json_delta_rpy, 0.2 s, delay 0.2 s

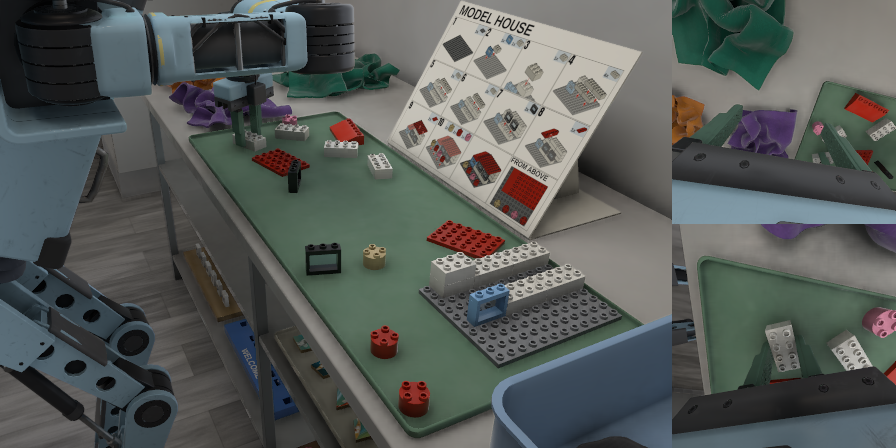R 378 69 22, 2 1 -100, 92 40 2, 31. L 564 241 162, 0 0 -100, 0 -100 0, 110. Base. Camera 21 -1059 490, 38 78 -50, 90 -44 0

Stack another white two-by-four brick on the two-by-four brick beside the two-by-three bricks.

{"right": {"position": {"x": -0.1, "y": 0.0, "z": 6.7}, "grip": 0.00}}
